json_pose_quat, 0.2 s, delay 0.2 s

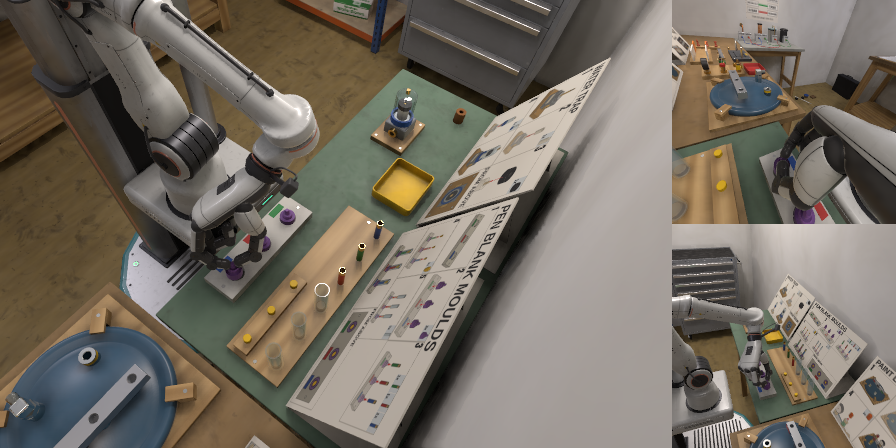R 339 -149 50, 32 -31 -90, -71 -71 -1, 0, tips 25 51 154, 27 77 157, 9 64 89, -14 61 80, -31 59 72. Camera 673 -351 802, -27 45 -85, 81 58 6
{"arm": {"position": [0.339, -0.149, 0.050], "rotation": [0.084, 0.900, -0.373, 0.211], "gripper": 0.000, "thumb": [0.025, 0.051, 0.154], "index": [0.027, 0.077, 0.157], "middle": [0.009, 0.064, 0.089], "ring": [-0.014, 0.061, 0.080], "little": [-0.031, 0.059, 0.072]}}

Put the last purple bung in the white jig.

{"arm": {"position": [0.339, -0.149, 0.038], "rotation": [0.078, 0.901, -0.370, 0.213], "thumb": [0.026, 0.055, 0.153], "index": [0.027, 0.073, 0.154], "ring": [-0.014, 0.061, 0.079], "little": [-0.030, 0.059, 0.073]}}
